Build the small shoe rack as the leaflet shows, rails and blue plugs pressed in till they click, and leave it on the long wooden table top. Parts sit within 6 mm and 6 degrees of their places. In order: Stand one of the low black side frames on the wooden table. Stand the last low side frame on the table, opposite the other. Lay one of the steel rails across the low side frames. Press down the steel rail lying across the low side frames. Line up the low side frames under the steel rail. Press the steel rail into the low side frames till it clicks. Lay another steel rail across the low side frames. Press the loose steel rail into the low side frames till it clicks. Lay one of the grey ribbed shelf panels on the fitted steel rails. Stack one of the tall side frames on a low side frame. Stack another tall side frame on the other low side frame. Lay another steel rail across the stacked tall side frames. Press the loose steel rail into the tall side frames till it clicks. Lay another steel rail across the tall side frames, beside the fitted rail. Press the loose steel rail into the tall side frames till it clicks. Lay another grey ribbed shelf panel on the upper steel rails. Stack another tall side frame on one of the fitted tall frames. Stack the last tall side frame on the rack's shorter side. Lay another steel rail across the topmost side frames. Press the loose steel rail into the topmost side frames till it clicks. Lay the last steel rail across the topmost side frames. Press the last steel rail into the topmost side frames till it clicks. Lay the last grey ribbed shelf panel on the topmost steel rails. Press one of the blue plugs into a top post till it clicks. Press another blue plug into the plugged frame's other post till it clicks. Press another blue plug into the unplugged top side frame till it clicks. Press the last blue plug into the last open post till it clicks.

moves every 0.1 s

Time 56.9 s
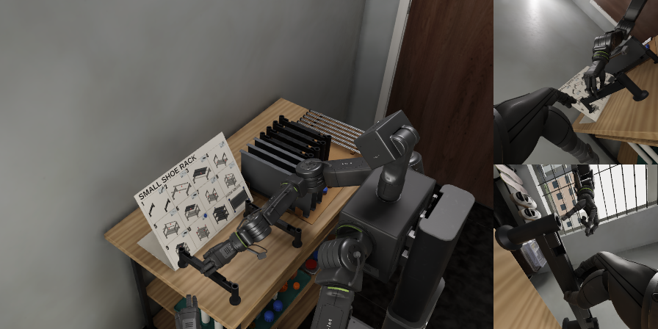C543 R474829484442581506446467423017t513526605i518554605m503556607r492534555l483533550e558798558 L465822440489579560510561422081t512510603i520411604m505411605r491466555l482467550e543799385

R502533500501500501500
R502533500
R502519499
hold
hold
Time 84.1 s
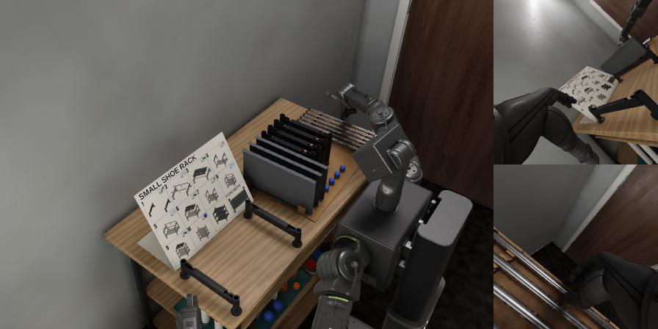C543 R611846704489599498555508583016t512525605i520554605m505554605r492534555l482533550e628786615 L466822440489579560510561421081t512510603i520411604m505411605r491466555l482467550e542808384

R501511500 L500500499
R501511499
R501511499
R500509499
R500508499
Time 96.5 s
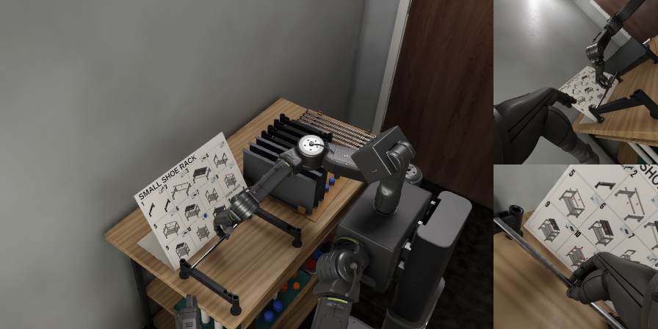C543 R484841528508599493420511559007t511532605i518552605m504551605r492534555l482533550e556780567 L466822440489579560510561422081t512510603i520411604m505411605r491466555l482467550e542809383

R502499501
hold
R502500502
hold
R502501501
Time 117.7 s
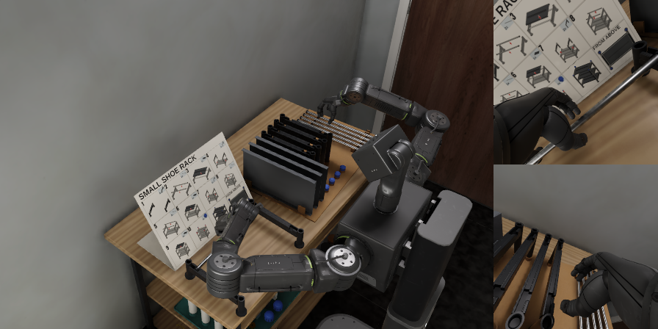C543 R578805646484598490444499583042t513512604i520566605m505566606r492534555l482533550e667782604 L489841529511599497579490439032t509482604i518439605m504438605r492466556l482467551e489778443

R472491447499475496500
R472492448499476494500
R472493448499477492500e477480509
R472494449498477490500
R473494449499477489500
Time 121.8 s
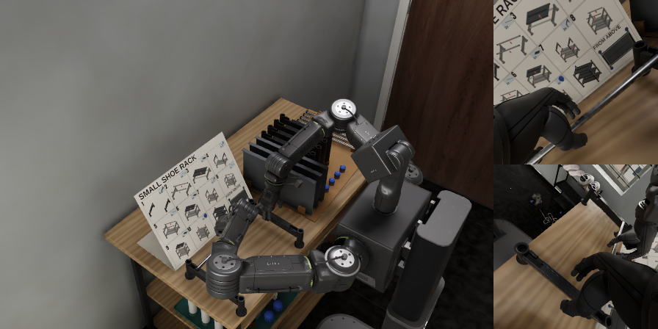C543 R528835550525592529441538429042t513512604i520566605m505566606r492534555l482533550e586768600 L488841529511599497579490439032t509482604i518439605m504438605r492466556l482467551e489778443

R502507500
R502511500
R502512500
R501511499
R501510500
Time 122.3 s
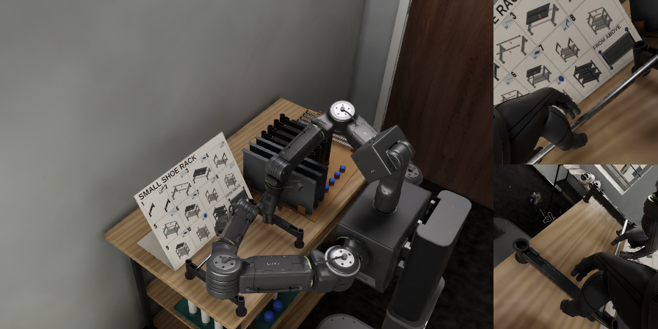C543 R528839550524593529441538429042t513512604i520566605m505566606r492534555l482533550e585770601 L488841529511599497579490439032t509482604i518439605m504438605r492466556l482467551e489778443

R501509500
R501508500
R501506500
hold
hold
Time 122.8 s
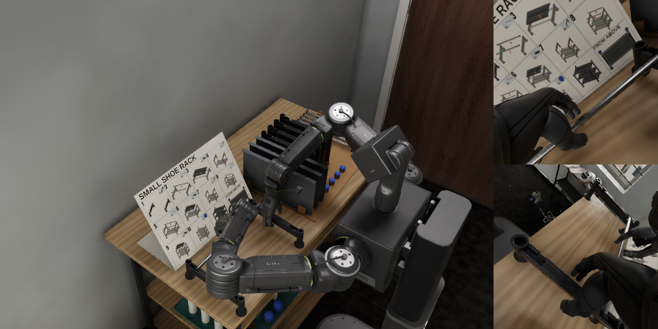C543 R528842550524593529441538429042t513512604i520566605m505566606r492534555l482533550e585772601 L488841529511599497579490439032t509482604i518439605m504438605r492466556l482467551e489778443

hold
Rt501505501i498495500m498494500
Rt502516501i498489501m498488500
Ri498489500m499488499
Ri499490500m500492500
Rt500506499
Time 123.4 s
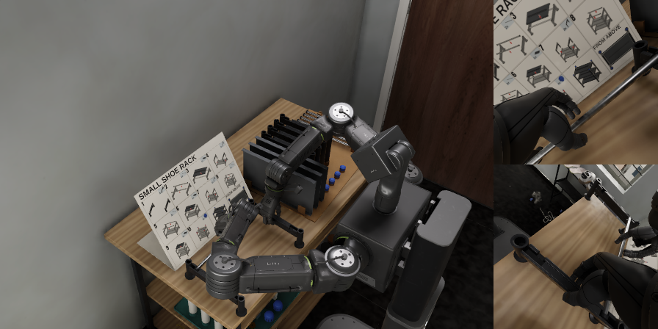C543 R528842550524593529441538429019t514524606i518556606m503556606r492534555l482533550e585772601 L488841529511599497579490439032t509482604i518439605m504438605r492466556l482467551e489778443

Rt500509498i500493499m500494499
Rt501513496i499491498m500493498
Rt501517494m500491497
Rt501518494m500490496
Rt501520493m500490495
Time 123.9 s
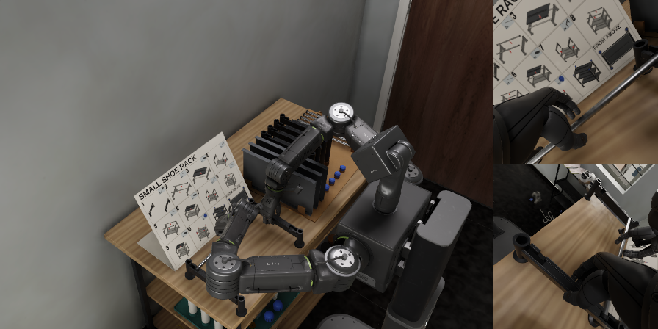C543 R528842550524593529441537429017t514525605i517555606m503554606r492534555l482533550e585772601 L488841529511599497579490439032t509482604i518439605m504438605r492466556l482467551e489778443

Rt501522492i500492498m501489494
hold
hold
R501499500
R501498500
hold
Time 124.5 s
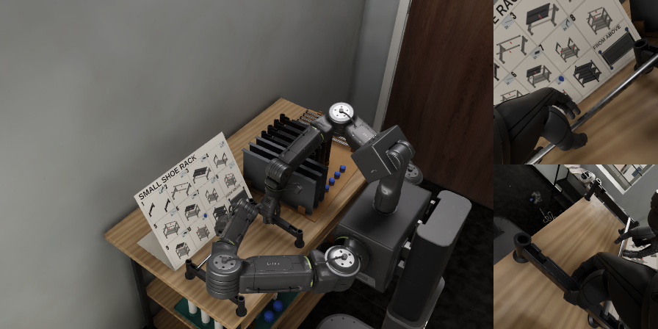C543 R528842550524593529441537429016t514526605i517555606m503554605r492534555l482533550e585772601 L488841529511599497579490439032t509482604i518439605m504438605r492466556l482467551e489778443

hold
hold
R507499499496497505500
R511500498492494508500
R511501498492494508500
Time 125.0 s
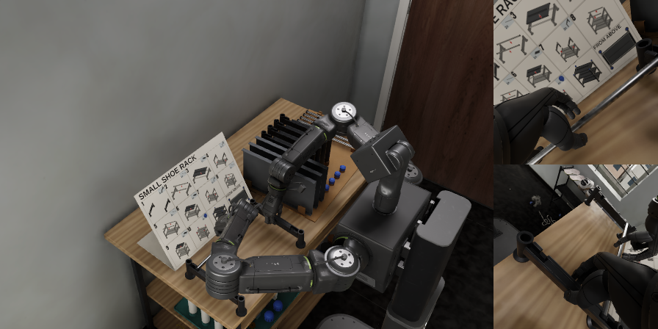C543 R529842550518595525442530425016t514527605i517556607m503554605r492534555l482533550e588773603 L488841529511599497579490439032t509482604i518439605m504438605r492466556l482467551e489778443

R507502499
R503503500498499501500
R501503500
hold
hold
Rt497493500i500507500m500506500
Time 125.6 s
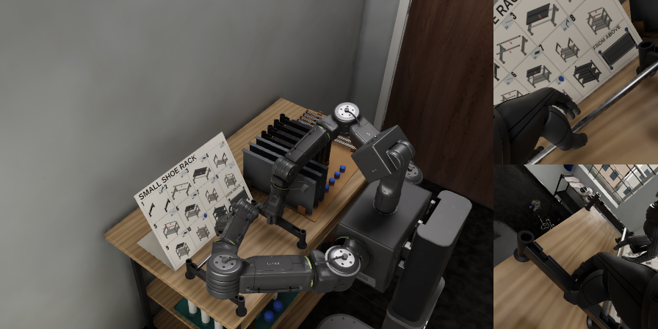C543 R530842550515596522442527423016t514526605i517555606m504554605r492534555l482533550e591775605 L488841529511599497579490439032t509482604i518439605m504438605r492466556l482467551e489778443

Rt495480499i500513500m500511500
Rt495480498i499513500m501510499
Ri500512499m500512499
Rt498494499i500503499m500507500
Rt499502501i501499499m499503501
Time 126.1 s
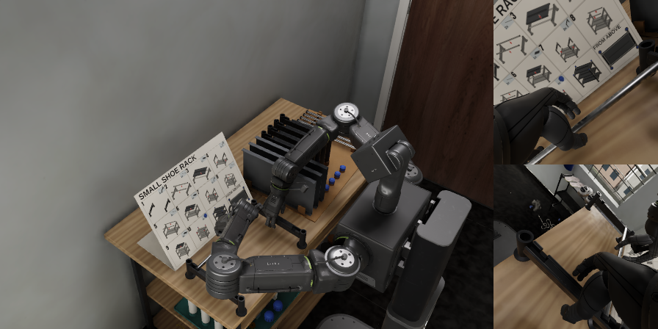C543 R530843550516596522442527423050t509507603i517570606m504568604r492534555l482533550e591775605 L488841529511599497579490439032t509482604i518439605m504438605r492466556l482467551e489778443

Rt500504501
Rt500505501
hold
hold
hold
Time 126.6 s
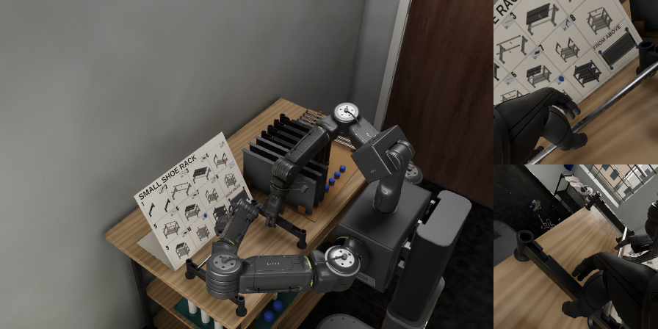C543 R530843550516596522442527423044t509512604i518568605m503568605r492534555l482533550e590775605 L488841529511599497579490439032t509482604i518439605m504438605r492466556l482467551e489778443

R501498499500502500500e499495499
R501496499500503500500
hold
hold
hold
hold
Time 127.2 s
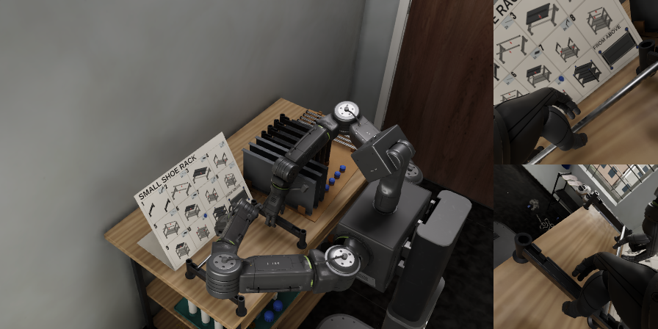C543 R530842550516596522440527424043t509512604i518568605m503568605r492534555l482533550e590773604 L488841529511599497579490439032t509482604i518439605m504438605r492466556l482467551e489778443

Rt502512500i500488500m500489501
Rt502517500i500489501
Ri500489500m500488500
Ri500493500m500493500
Rt501507499i500493499
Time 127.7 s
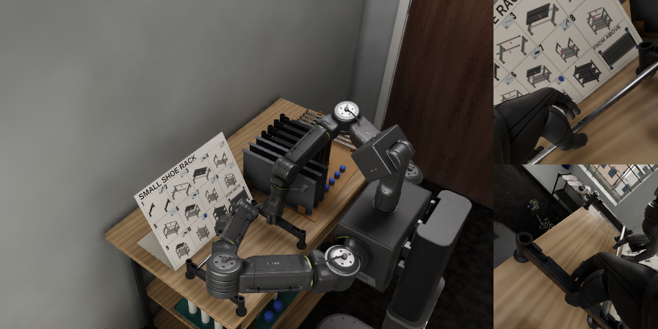C543 R530842550516596522440527424019t511525605i518556606m503556606r492534555l482533550e590773604 L488841529511599497579490439032t509482604i518439605m504438605r492466556l482467551e489778443

Rt502510498i499489498m501494499
Rt503513497i499488497m501492498
Rt504517495m501491496
Rt504520493
Rt504522492m500492495
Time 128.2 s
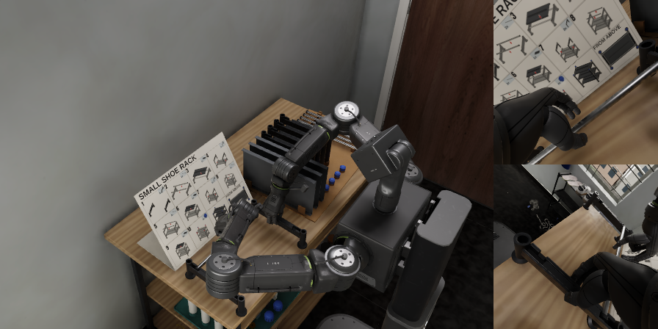C543 R530842550516596522440527424016t512525605i518554606m504554606r492534555l482533550e590773604 L488841529511599497579490439032t509482604i518439605m504438605r492466556l482467551e489778443

Rt505524492
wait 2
R501498500
hold
R501498500
hold
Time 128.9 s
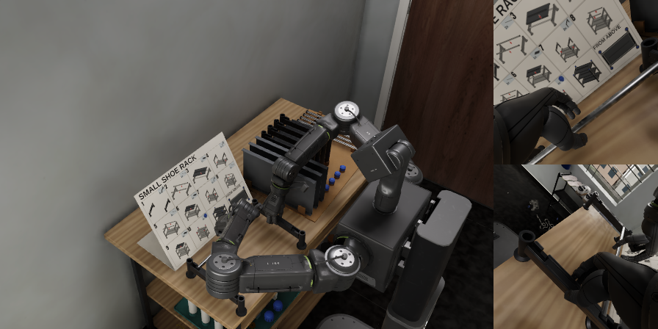C543 R530842550516596522440527424015t513527605i518556607m504554605r492534555l482533550e591773605 L488841529511599497579490439032t509482604i518439605m504438605r492466556l482467551e489778443

hold
hold
hold
R507500499497495503500
R511502499495491505500
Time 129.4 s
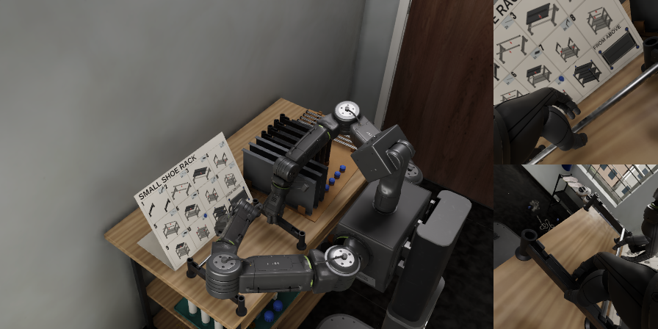C543 R531842549514597521442525422015t514527605i518556607m504554605r492534555l482533550e591773605 L488841529511599497579490439032t509482604i518439605m504438605r492466556l482467551e489778443

R511503499495491505500
R507503500497495503500
R503504499
hold
R501504500
hold
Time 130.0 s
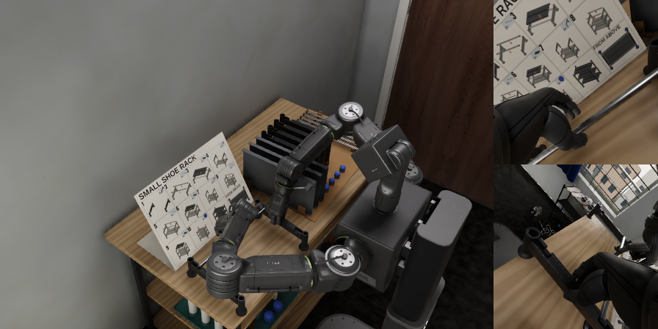C543 R533842549509598518446520418015t515527605i517556606m504553604r492534555l482533550e595776607 L488841529511599497579490439032t509482604i518439605m504438605r492466556l482467551e489778443

hold
Rt497486500i500513500m500512500
R502503500t496477498m501510499
Rt497477498i499513500m501509498
Rt498486498i500508499m500511500
Rt499497499i500501499m499506501
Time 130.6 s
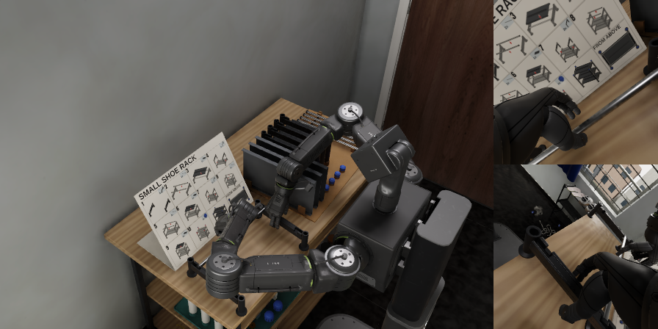C543 R533843549510598518446520418050t511505603i517570606m504567603r492534555l482533550e595776607 L488841529511599497579490439032t509482604i518439605m504438605r492466556l482467551e489778443

Rt499504500i501499499m499504502
Rt499505501i500498500
Rm500499501
Rt500503501i500499500
hold
Rt500501500
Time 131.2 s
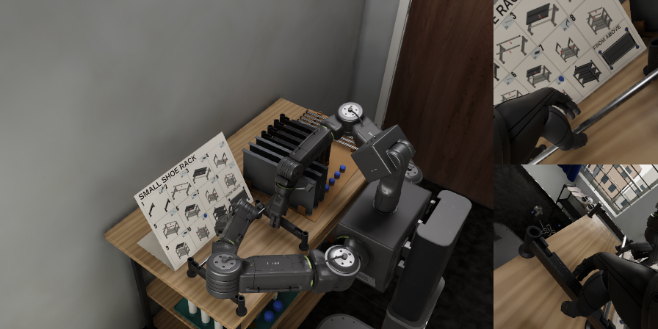C543 R533843549510598518446520418044t511511604i517567606m503568605r492534555l482533550e595776607 L488841529511599497579490439032t509482604i518439605m504438605r492466556l482467551e489778443

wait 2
L501490499500508501500t504506500i502495500m502495500
L500481497499516501500
L500474494499522501500
L499474491499524501500
L498476487499524502500
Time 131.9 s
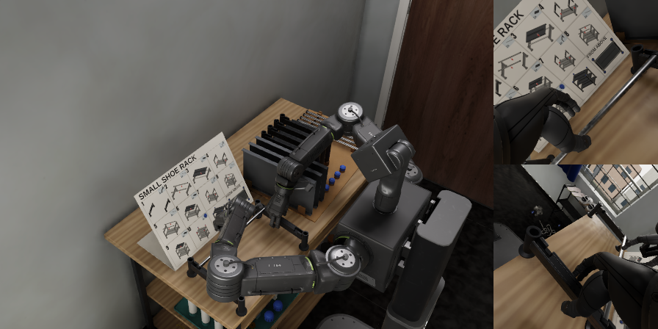C543 R533843549510598518446520418044t511511604i518567606m503568605r492534555l482533550e595776607 L488834527508599494564490424042t513488604i520434605m506433605r492466556l482467551e490775438

L497479482499524502500e508491474
L496483478499524502500e509494471
L496487475500524501500
L496491474500524501500
L495495473500524502500
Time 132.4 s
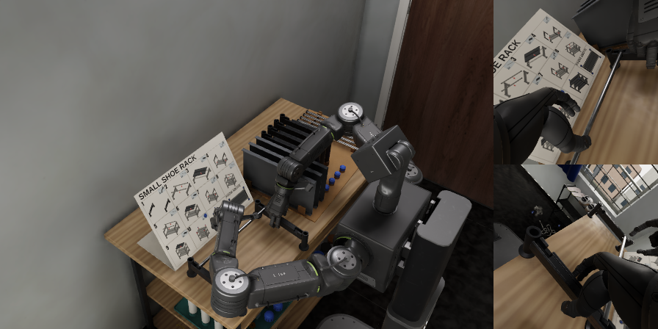C543 R533843549510598518446520418044t511511604i518567606m503568605r492534555l482533550e595776607 L486828518503600491534491407042t513488604i520434605m506433605r492466556l482467551e494774425

L495498473499524502500
L495500473499524502500
L495502473499524502500
L495504472500524502500
L495505472500524502500
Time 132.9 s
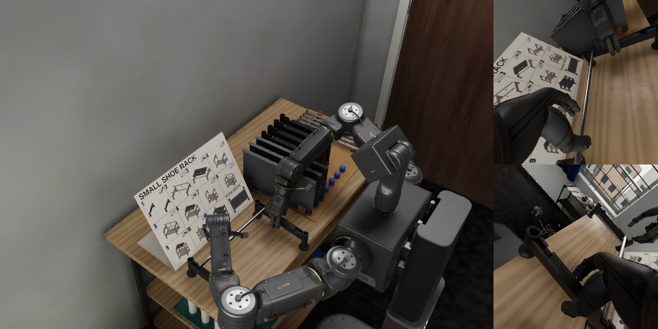C543 R533843549510598518446520418044t511511604i518567606m503568605r492534555l482533550e595776607 L483828507497600491500491400042t513488604i520434605m506433605r492466556l482467551e498778415

L496505472500524502500
L496506473500524502500
L496507473500524502500
L495508473500524501500
L495509473500524502500
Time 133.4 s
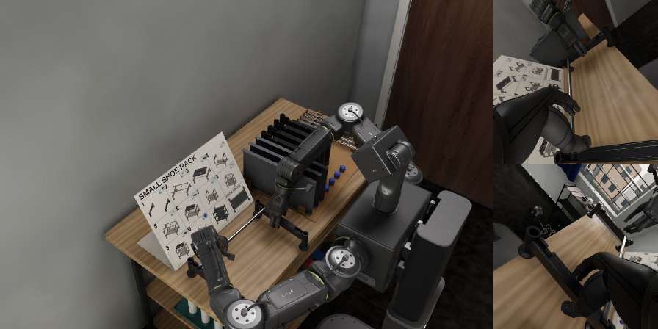C543 R533843549510598518446520418044t511511604i518567606m503568605r492534555l482533550e595776607 L481831495491599494466491406042t513488604i520434605m506433605r492466556l482467551e502781409

L495508474501524502500
L496509475501523502500
L497507478501521501500
L498506481500517501500
L499503488500511501500
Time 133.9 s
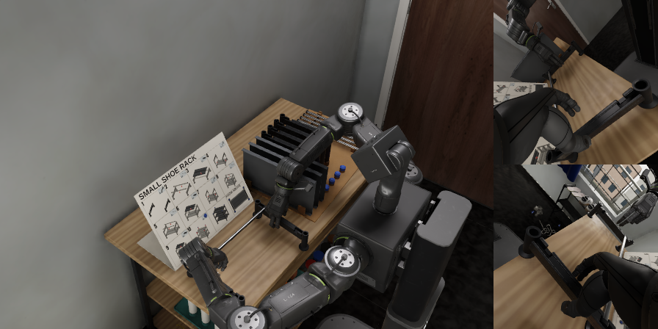C543 R533843549510598518446520418044t511511604i518567606m503568605r492534555l482533550e595776607 L478835485488599499438492422042t513488604i520434605m506433605r492466556l482467551e504783406

hold
L501500499
hold
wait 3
L502499501
hold
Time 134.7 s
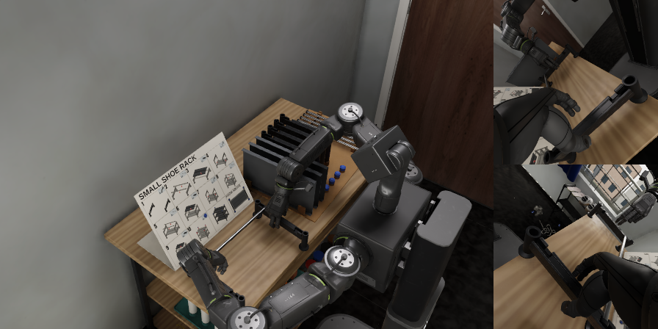C543 R533843549510598518446520418044t511511604i518567606m503568605r492534555l482533550e595776607 L478835484487599499435491425042t513488604i520434605m506433605r492466556l482467551e504783406

hold
L502499501
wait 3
L502503501
L502508501
L502511501
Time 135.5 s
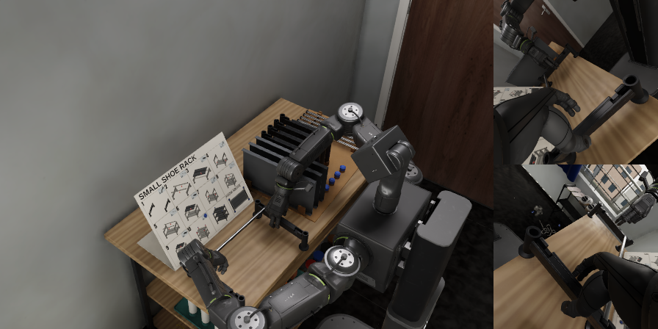C543 R533843549510598518446520418044t511511604i518567606m503568605r492534555l482533550e595776607 L478836484487599499435491425042t513488604i520434605m506433605r492466556l482467551e504783406

L502511500
L501510500500500500500
L501509500e499499503
L501508500e498499503
R501500500 L502507500e499499503
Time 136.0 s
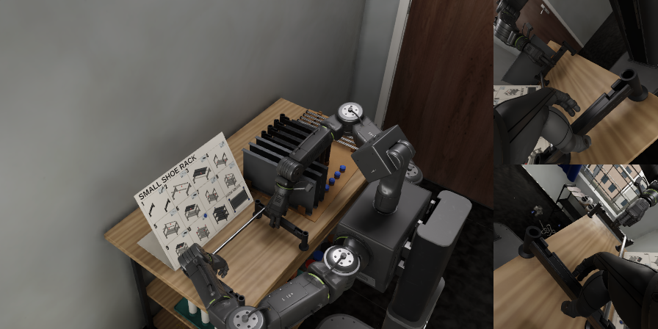C543 R533843549510598518446520418044t511511604i518567606m503568605r492534555l482533550e595776607 L478841484488599499435491425042t513488604i520434605m506433605r492466556l482467551e504783406

L502504500500500500500e499500502
hold
hold
hold
Lt501488501i498511501m498511501
Lt502484501i498510501
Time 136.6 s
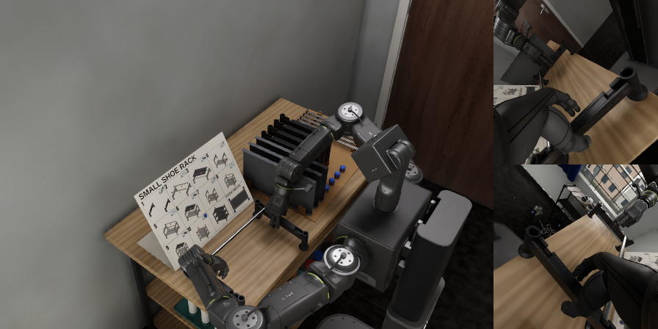C543 R533843549510598518446520418044t511511604i518567606m503568605r492534555l482533550e595776607 L479842484488599499435491425039t513486604i519435606m505435605r492466556l482467551e503783406

Li498511500m498512500
Li499507499
Lt500495499
Lt500493498i500506499m500504499
Lt500490497i500506499m500505499
Lt500488496m501507498
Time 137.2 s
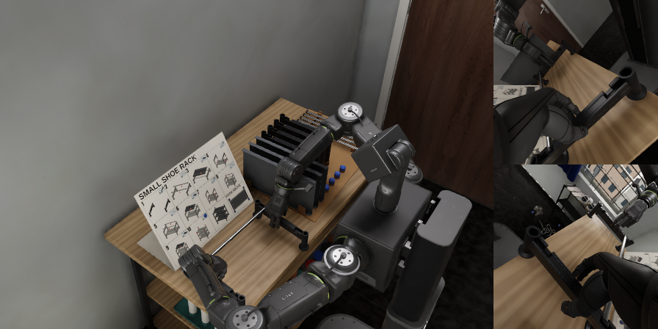C543 R533843549510598518446520418044t511511604i518567606m503568605r492534555l482533550e595776607 L479842484488599499435491425016t514474605i518446606m503446606r492466556l482467551e504783406

Lt500485495m501508497
Lt500484494
Lt500482493m500509496
hold
hold
